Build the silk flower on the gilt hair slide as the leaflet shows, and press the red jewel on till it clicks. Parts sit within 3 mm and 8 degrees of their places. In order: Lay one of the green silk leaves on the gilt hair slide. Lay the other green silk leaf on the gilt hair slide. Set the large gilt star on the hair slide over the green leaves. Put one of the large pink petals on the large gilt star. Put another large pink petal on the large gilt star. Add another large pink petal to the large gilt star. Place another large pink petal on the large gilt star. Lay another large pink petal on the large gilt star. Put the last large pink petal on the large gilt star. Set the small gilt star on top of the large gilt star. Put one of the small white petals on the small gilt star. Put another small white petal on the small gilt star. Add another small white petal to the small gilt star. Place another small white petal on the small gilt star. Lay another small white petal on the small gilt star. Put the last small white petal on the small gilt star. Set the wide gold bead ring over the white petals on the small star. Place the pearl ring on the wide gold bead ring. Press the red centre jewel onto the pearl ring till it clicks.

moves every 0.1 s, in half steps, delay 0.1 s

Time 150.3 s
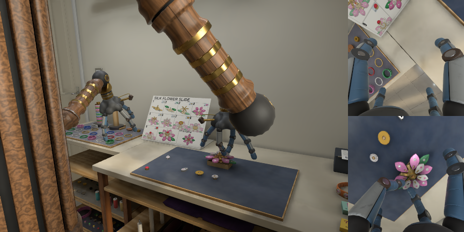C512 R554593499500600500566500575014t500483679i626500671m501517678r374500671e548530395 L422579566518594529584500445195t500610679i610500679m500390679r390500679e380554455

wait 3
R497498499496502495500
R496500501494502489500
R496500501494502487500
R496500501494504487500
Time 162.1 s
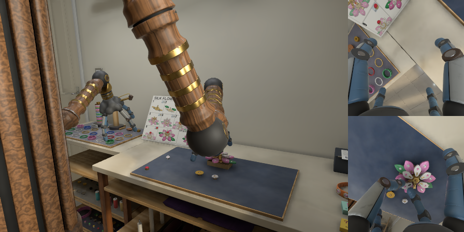C512 R540594501500600500568500427014t500484678i626500671m500517678r371500671e521544400 L422579566519594529584500445195t500610679i610500679m500390679r390500679e380554455

R499502498
R499504498
R499506498
R497504499
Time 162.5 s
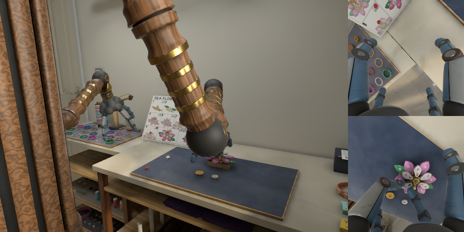C512 R540595501500600500568500427014t500484678i626500671m500517678r371500671e521545400 L422579566519594529584500445195t500610679i610500679m500390679r390500679e380554455

R497502499
hold
hold
hold
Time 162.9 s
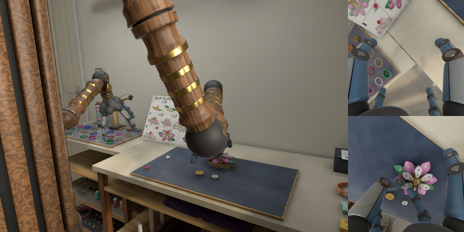C512 R540596501500600500568500427014t500484678i626500671m500518678r371500671e520545400 L422579566519594529584500445195t500610679i610500679m500390679r390500679e380554455

hold
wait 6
R501498497500496500500
R501498496500494500500
R499500496500496500500
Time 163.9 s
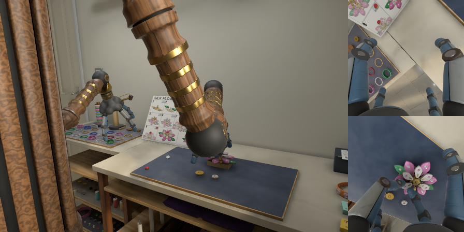C512 R540596501500600500570500428014t500484678i626500671m500518678r371500671e520545400 L422579566519594529584500445195t500610679i610500679m500390679r390500679e380554455

hold
R499498498
hold
Rm500497499r501500500
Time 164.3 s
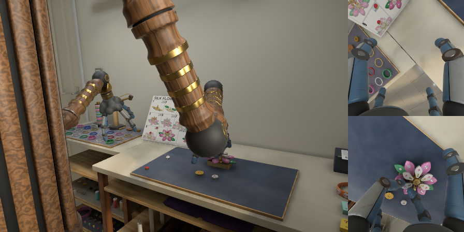C512 R540596500500600500570500429014t500484678i626500671m500518678r371500671e520545400 L422579566519594529584500445195t500610679i610500679m500390679r390500679e380554455

Rt500501500m500499500
Rt500499500m500501500r499500500
Rt500498500
Rt500498499m500502499
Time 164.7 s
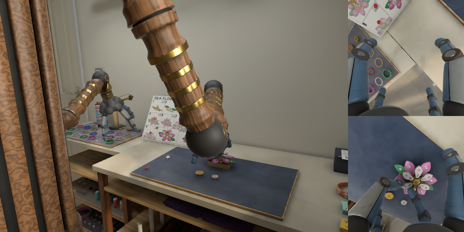C512 R540596501500600500570500429016t500483679i626500671m500519679r370500670e520545400 L422579566519594529584500445195t500610679i610500679m500390679r390500679e380554455

Rt500497500m500503500
Rt500497500i502500499r497500498
Ri511500493r495500496
R499496498i515500490r495500496
